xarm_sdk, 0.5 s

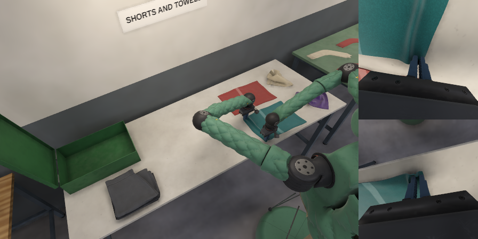R 539 143 23, 0 0 -100, -35 94 0, 8. L 758 225 23, 0 0 -100, -34 94 0, 6. Base. Camera -300 732 1317, 66 1 -75, -11 -99 -11
right.set_servo_cartesian([538.6, 143.2, 23.1, -179.9, 0.0, -159.6])
right.set_gripper_position(66)
left.set_servo_cartesian([758.0, 225.4, 22.9, 179.8, -0.1, -159.9])
left.set_gripper_position(48)
base.move(0.0, 0.0, 0.0)

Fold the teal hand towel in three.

right.set_servo_cartesian([538.6, 138.1, 41.2, -179.8, -0.1, -159.5])
right.set_gripper_position(56)
left.set_servo_cartesian([759.8, 220.6, 41.2, 179.8, -0.2, -159.9])
left.set_gripper_position(9)
base.move(0.0, 0.1, 0.0)
